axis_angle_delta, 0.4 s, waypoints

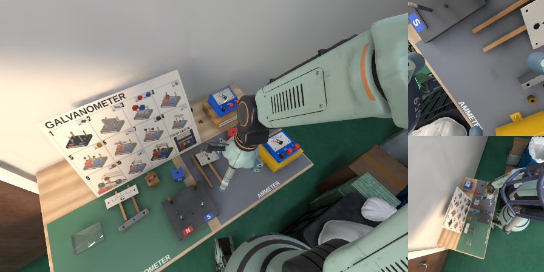R 253 106 133, -7 11 -99, 83 -54 -12, 116, tips 0 -66 147, 57 33 147, -57 33 146. Base. Camera 40 205 678, 53 -3 -85, -7 -100 0

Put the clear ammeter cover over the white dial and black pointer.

position: -4.0 11.0 -0.3; rotation: 0.16 0.07 0.99 47.4; thumb: 0.0 0.0 0.0; index: 0.0 0.0 0.0; middle: 0.0 0.0 0.0
base: -0.1 0.0 0.0
